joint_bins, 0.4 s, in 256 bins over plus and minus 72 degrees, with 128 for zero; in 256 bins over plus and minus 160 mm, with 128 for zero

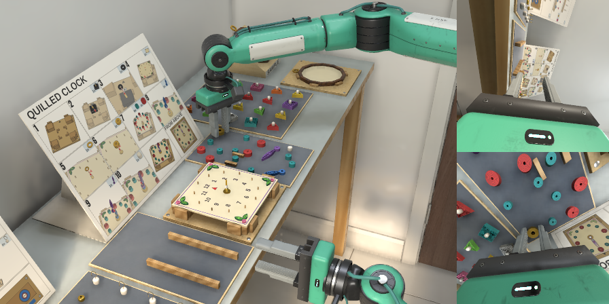R joints 85 27 -92 59 89 -84 -122, 759 -225 24, 0 1 -100, 42 91 1, 24. L joints -10 33 -36 137 -56 -52 158, 476 188 59, 100 1 1, -1 0 100, 44. Torso joints 547. Base. Camera 207 874 768, 36 -75 -55, -91 -42 -3

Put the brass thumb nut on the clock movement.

137 129 129 135 132 120 123 0 128 128 128 128 128 128 128 103 128 128 128 128
